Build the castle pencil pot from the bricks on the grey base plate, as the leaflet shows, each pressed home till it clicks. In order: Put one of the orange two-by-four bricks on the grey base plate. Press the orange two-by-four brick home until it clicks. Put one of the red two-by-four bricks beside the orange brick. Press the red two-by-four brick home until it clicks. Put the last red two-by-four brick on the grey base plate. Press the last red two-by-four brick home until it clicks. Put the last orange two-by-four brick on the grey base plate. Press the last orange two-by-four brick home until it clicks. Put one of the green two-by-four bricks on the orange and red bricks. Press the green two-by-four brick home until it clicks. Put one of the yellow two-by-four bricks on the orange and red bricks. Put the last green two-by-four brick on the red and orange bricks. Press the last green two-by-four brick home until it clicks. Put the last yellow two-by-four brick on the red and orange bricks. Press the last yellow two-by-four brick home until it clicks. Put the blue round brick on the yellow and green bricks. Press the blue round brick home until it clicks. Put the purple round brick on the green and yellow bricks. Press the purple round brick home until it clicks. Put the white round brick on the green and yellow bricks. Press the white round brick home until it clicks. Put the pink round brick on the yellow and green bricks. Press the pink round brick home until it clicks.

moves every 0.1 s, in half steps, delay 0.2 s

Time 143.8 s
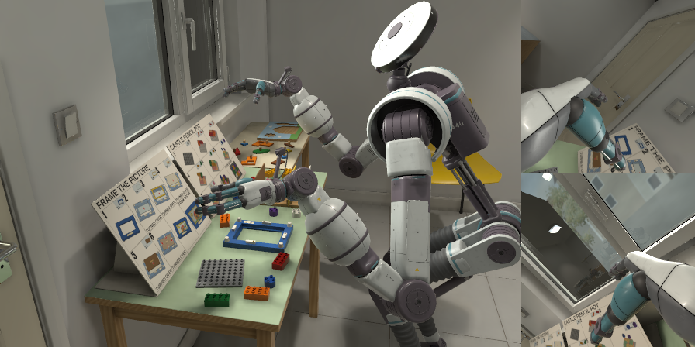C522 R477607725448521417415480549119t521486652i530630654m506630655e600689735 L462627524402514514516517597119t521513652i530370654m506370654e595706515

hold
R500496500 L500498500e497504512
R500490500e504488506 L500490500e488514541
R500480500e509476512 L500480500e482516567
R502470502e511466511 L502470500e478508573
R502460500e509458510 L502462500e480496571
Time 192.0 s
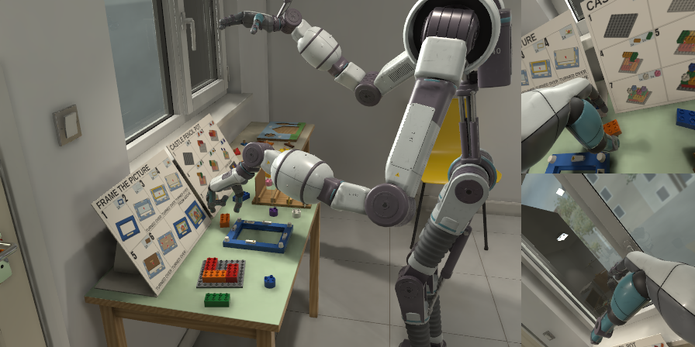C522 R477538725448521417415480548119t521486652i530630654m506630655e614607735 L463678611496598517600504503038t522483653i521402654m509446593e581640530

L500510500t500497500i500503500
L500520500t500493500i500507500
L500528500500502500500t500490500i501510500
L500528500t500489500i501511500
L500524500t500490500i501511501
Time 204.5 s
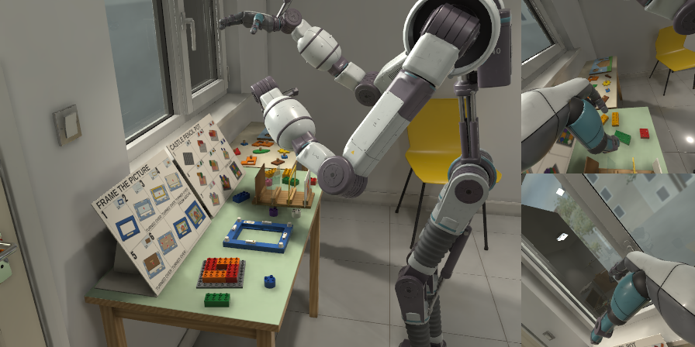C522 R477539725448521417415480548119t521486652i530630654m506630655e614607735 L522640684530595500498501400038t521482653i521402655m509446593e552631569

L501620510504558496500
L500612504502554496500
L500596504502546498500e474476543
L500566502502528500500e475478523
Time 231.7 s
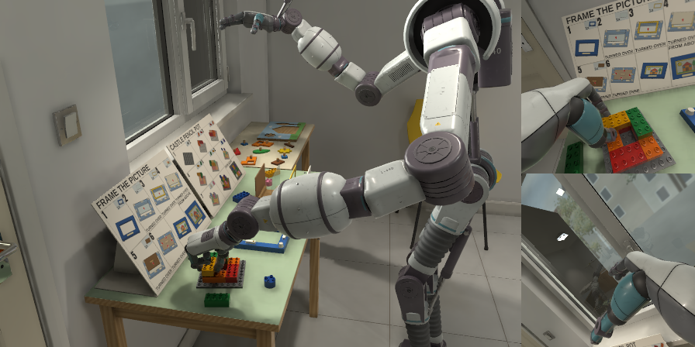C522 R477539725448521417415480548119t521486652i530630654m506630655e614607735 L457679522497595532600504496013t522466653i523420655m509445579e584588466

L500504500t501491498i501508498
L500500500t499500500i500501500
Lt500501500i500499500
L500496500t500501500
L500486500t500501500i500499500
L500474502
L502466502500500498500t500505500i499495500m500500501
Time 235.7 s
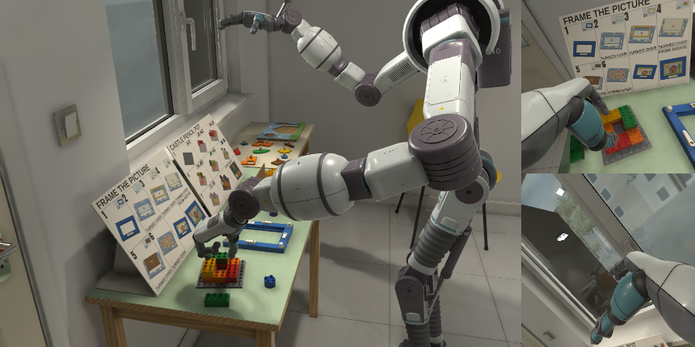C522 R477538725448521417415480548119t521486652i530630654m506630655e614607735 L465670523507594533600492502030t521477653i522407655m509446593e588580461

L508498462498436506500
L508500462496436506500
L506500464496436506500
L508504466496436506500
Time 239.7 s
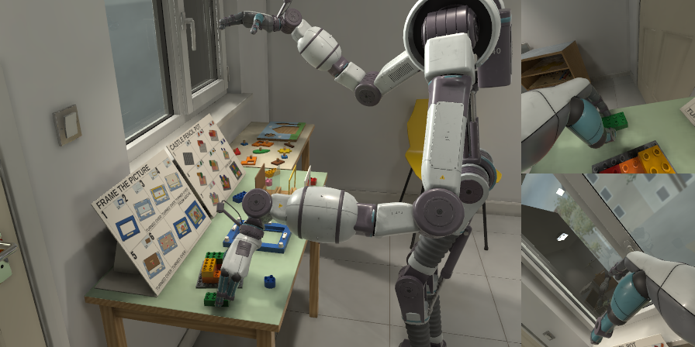C522 R477539725448521417415480548119t521486652i530630654m506630655e614607735 L468686499464593499505504600012t521465653i524420654m509446584e601634503

L500482500
L500460504e497492486
L503432514t504476493i503524492m500498498e493488484
L506416530e489492491
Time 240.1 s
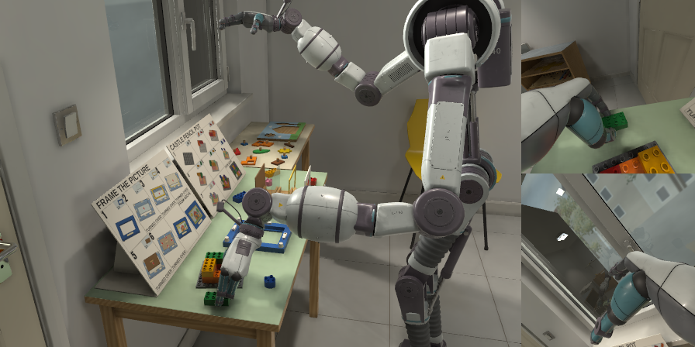C522 R477539725448521417415480548119t521486652i530630654m506630655e614607735 L468684499464593499505504600012t521465653i524419654m509446580e601633502

L509428562e488504509
L517460587t504477493i504523493e487514525
L515488595500498498500t503477493e490520537
L513504583i503522493e490520539
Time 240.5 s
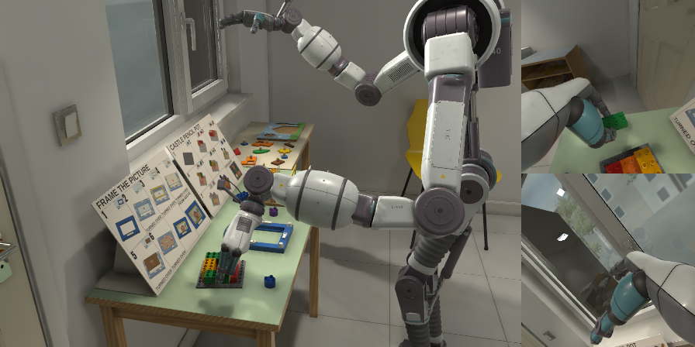C522 R477539725448521417415481548119t521486652i530630654m506630655e614607735 L470669510464593498505504600013t522465653i523419654m509444578e600633503

L507520550t503478494
L505524520
L500516504t503479494i503521493
L500508500
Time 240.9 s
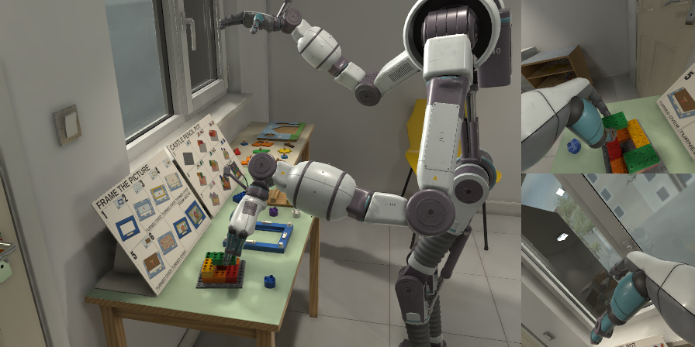C522 R477539725448521417415481548119t521486652i530630654m506630655e614607735 L472670521465593498504504600013t522465653i523420654m509444578e599636509

Li503520494
hold
hold
hold
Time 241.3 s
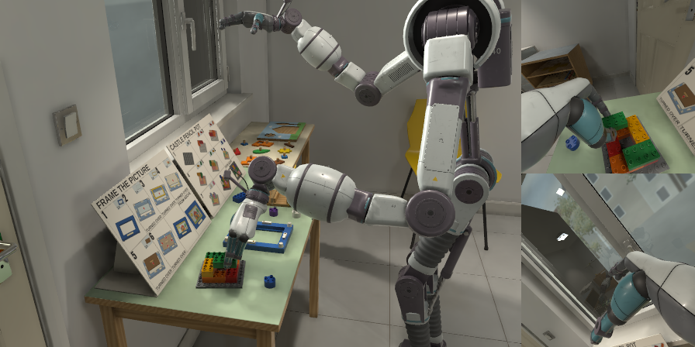C522 R477539725448521417415480548119t521486652i530630654m506630655e614607735 L472672521464593498504504600013t522465653i523420654m509444578e599637509

L500504502
L500508504
L500514504
L500518502
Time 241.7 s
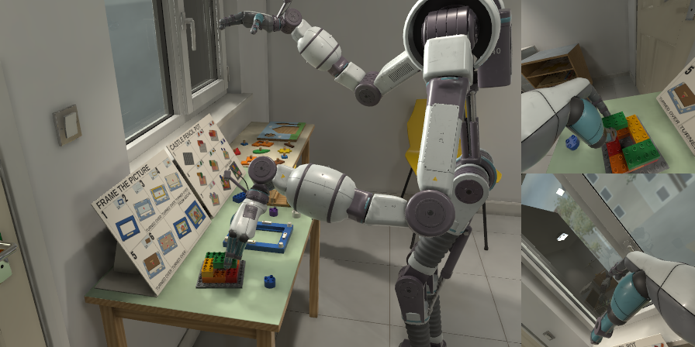C522 R477538725448521417415480548119t521486652i530630654m506630655e614607735 L472673522465593498504504600013t522465653i523420654m509444578e599637510

L498520500
L496520500
L496516500
L498514500
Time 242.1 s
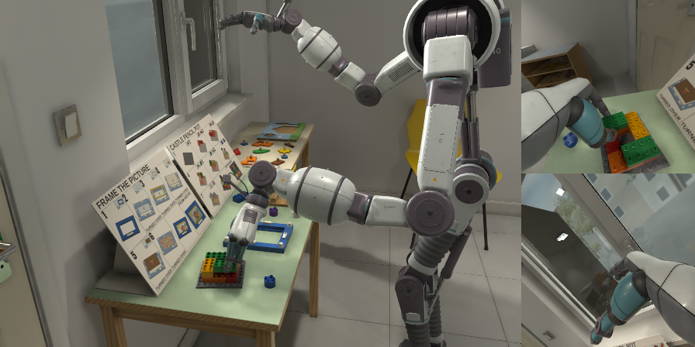C522 R477539725448521417415480548119t521486652i530630654m506630655e614607735 L472676522465593498504504600013t522465653i523420654m509444578e600638511

L500510500
L500508500e500498496
hold
L500504498
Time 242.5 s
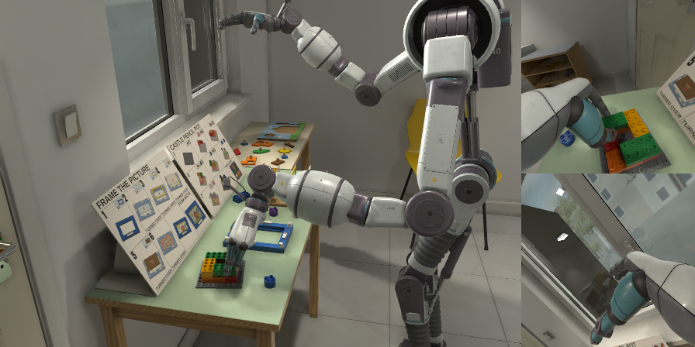C522 R477538725448521417415480548119t521486652i530630654m506630655e614607735 L471679522464593498504504600013t522465653i523419654m509444578e600638511

L500504500
L500504502
L500506502
L500508500
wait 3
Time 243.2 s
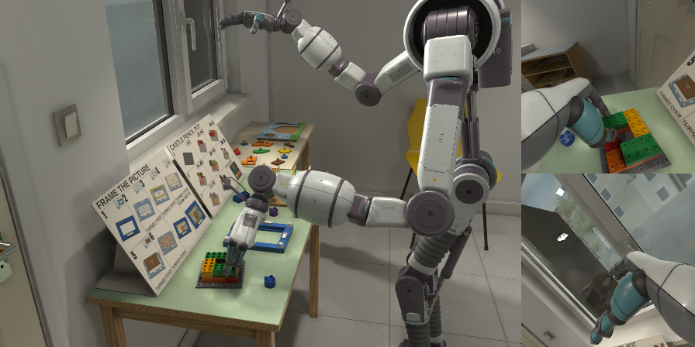C522 R478539725448521417415480548119t521486652i530630654m506630655e614607735 L472679522464593498505504600013t522465653i523419654m509444578e600638511

hold
L500504500t501490497i501510497
L500500500t500499500i500501500
Lt500501500i500499500
L500496500
L500486500t500501500i500499500
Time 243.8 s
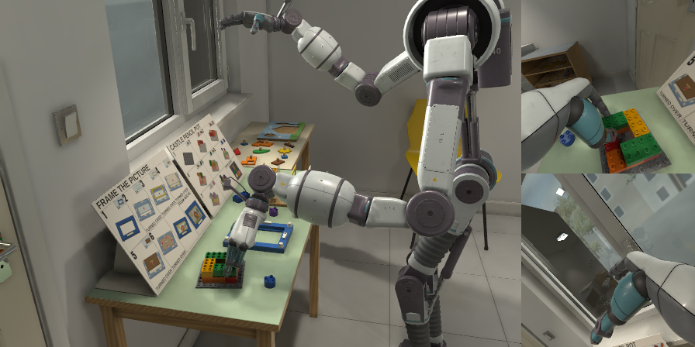C522 R477539725448521417415481548119t521486652i530630654m506630655e614607735 L472679522465593498505503600015t522466653i523418655m509444578e600638511

L500474500
L498466502t500505500i499495500m500500501
L498468508502500500500t500506500i499494500m500501506e492494494
L495478520510504499500m500500507
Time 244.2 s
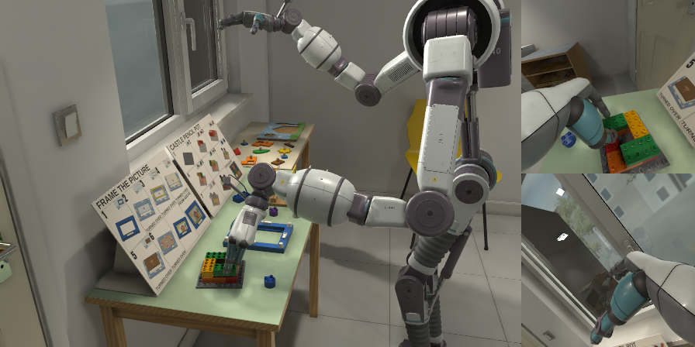C522 R477538725448521417415480548119t521486652i530630654m506630655e614607735 L472675522464593498505504600017t522468653i523417655m509444578e599637510

L494490532516506499500i500497500m500500507
L496502532516506499500m500500507
L495508524512506499500m500500504
L497512512m500500503
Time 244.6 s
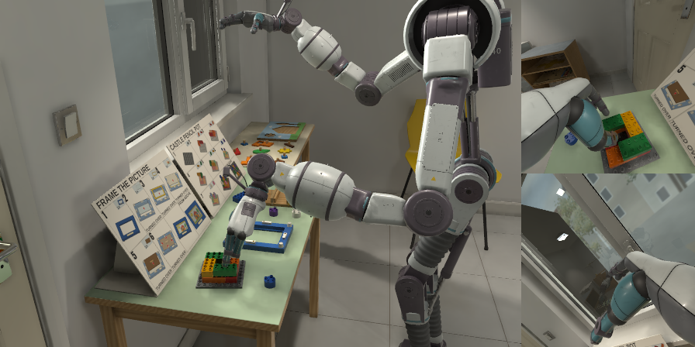C522 R477539725448521417415480548119t521486652i530630654m506630655e614607735 L471671527465593506507496600025t522473653i522411655m509444586e599638512

L498518504m500500502
L502526500m500500502
L502532500m500500502
L502540500502500500500m500500502e508504502
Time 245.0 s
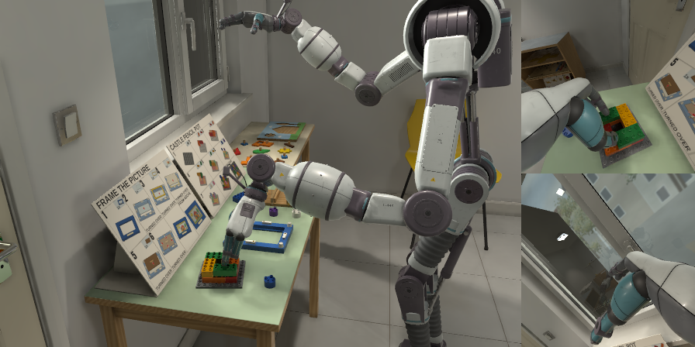C522 R477538725448521417415480548119t521486652i530630654m506630655e614607735 L470674530465593510509493599025t522473653i522411655m509445590e599638513

L500544502m500501502
L500544504i498497501
L498538504i497495501
L498516504i497494501
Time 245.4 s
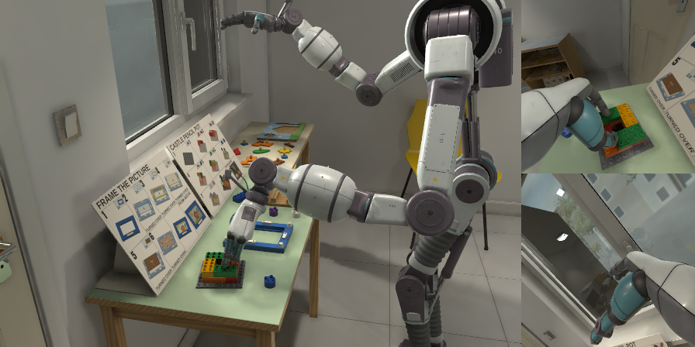C522 R478539725448521417415480548119t521486652i530630654m506630655e614607735 L471675529463593508509495599023t522473653i524414654m509445593e600638512

L498494506i497493502
L498476504i497494502
L500464500i497495501e492494492
L502470500i499500500
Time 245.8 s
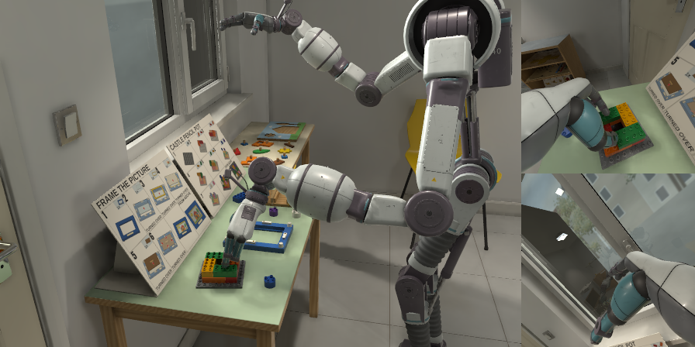C522 R477539725448521417415481548119t521486652i530630654m506630655e614607735 L470674530465593509510494599026t522473653i522409655m509446593e599639513

L502488500i500503499
hold
hold
Li500501500
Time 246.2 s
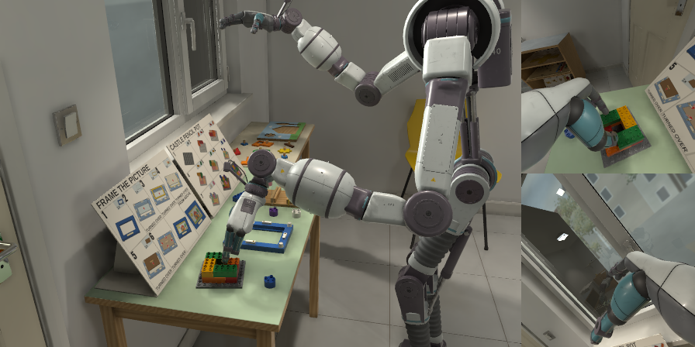C522 R478538725448521417415480548119t521486652i530630654m506630655e614607735 L471670530465593511509492599026t522473653i522408655m509446593e598638512

Li500501500
L500490498500502500500t500505500i500497500
L498472496498506498500t500508501i500493500
L496440496498516498500t500508500i500493500
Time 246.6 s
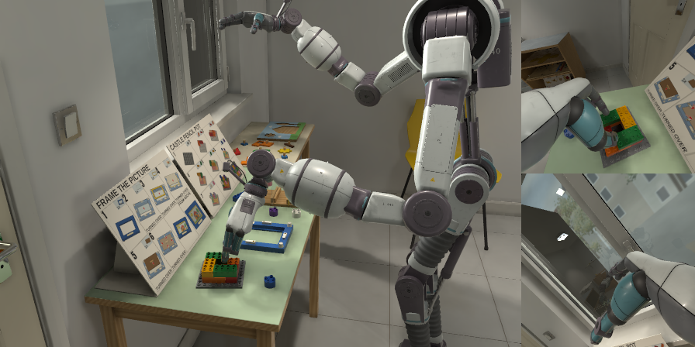C522 R477538725448521417415480548119t521486652i530630654m506630655e614607735 L470670530465593511509492599025t522474653i522410655m509446593e598638511

L498404498498526498500e487466449
L500380506498534496500e481456437
L503374520498536496500t500501500e473454443
L509394548498538496500e470464462
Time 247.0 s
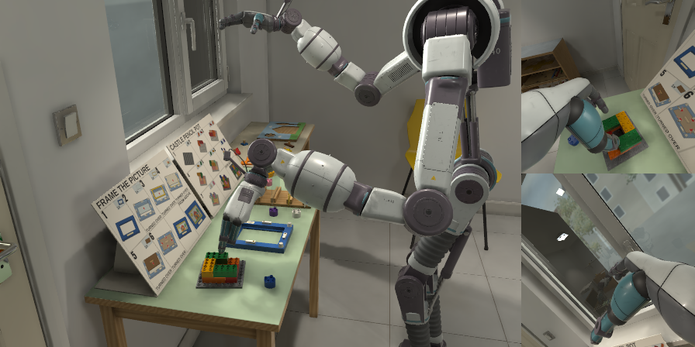C522 R477538725448521417415480548119t521486652i530630654m506630655e614607735 L470655529467594514522494597037t521482653i522403655m509446593e595632503

L513424585498538496500e469478482
L516458611498538496500e468492500
L517480625498536498500e469498512
L519496629498536498500e471504518
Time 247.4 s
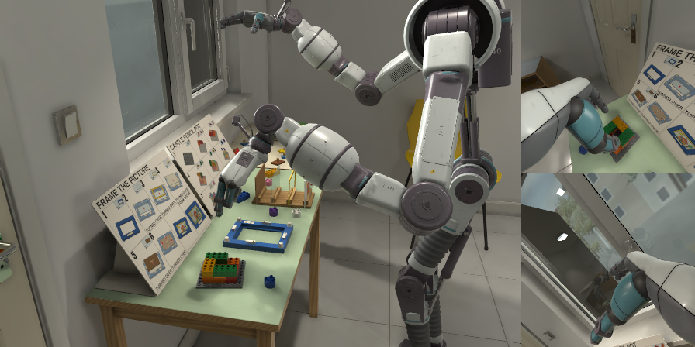C522 R477539725448521417415480548119t521486652i530630654m506630655e614607735 L473636542474595519547495588038t521482653i522402655m509446593e589627498

L519500629498538498500e469504524
L521502629498538496500e467506528
L519500629500538498500e464508534
L519502631500538498500e462510538
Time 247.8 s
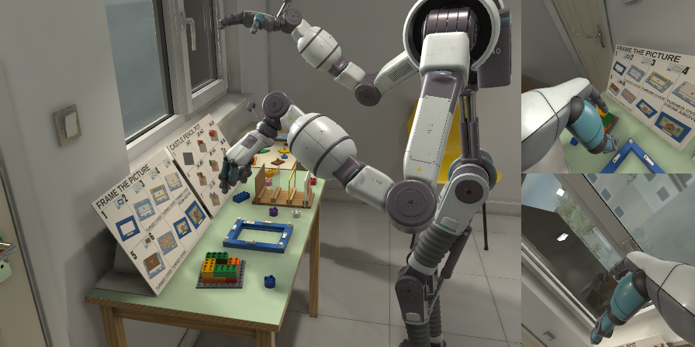C522 R477539725448521417415481548119t521486652i530630654m506630655e614607735 L477634568480595522568497573038t521482653i522402655m509446593e582627503

L521506631500536498500e460510542
L519500631498536500500
L519500631498538500500
L519502631498538498500
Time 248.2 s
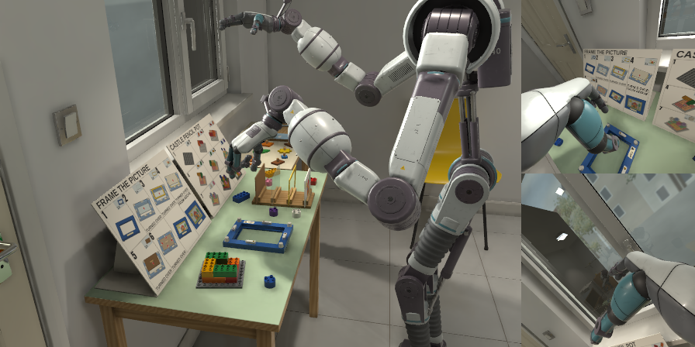C522 R477538725448521417415480548119t521486652i530630654m506630655e614607735 L483634595487596525584498554038t521482653i522402655m509446593e574629512

L517502631500538498500e457510562
L517502631500538500500e457506562
L519502631500536500500e460506566
L519500633500536502500e462506572
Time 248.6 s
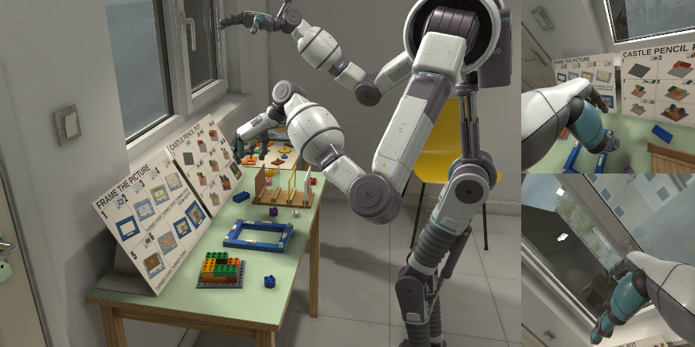C522 R477538725448521417415480548119t521486652i530630654m506630655e614607735 L488634621494597524596498529038t521482653i522402655m509446593e565631525

L519500633500538502500e464504576
L519502631498538500500e464502578
L519502631498536500500e464498580
L519500633500536502500e466496582
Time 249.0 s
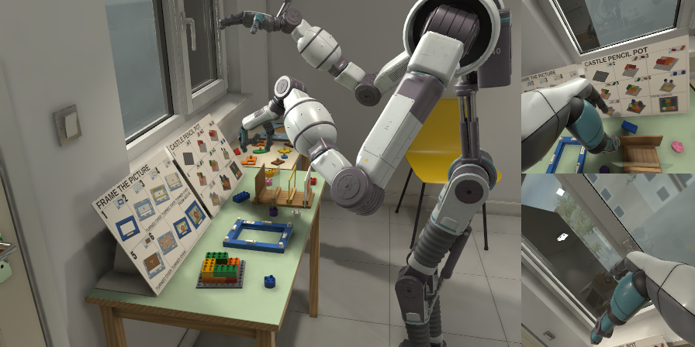C522 R477538725448521417415480548119t521486652i530630654m506630655e614607735 L493634648499597523600500503038t521482653i522402655m509446593e557631541

L519500633500538502500e470494582
L519502633500538502500e470490584
L519500633500536502500e471486586
L519510631500536502500
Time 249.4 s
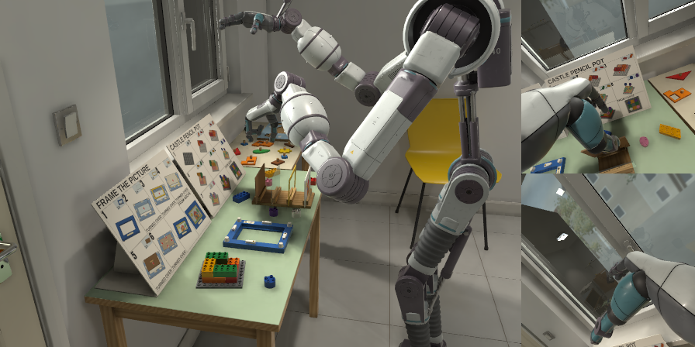C522 R477538725448521417415480548119t521486652i530630654m506630655e614607735 L498634678505598520597501474038t521482653i522402655m509446593e550630558

L519526627502538502500
L516554607502538502500
L510590576502536504500
L504616542502536504500e508506492
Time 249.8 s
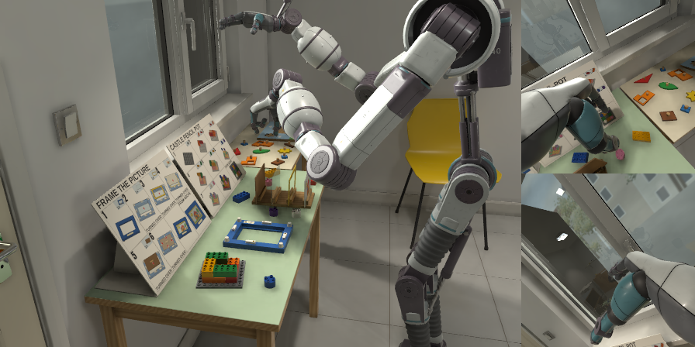C522 R477539725448521417415480548119t521486652i530630654m506630655e614607735 L503637701508598517588501453038t521482653i522402655m509446593e547627574

L501630516502536504500e506508472
L498624502502534502500
L500616498502532502500
L498588500504522502500
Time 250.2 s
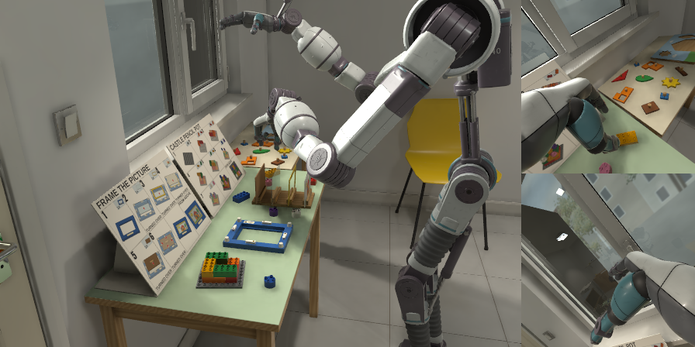C522 R477538725448521417415480548119t521486652i530630654m506630655e614607735 L504660709509599514573503432038t521482653i522402655m509446593e548628572

L498560500504510502500
L500534500502504500500
L500516500
hold
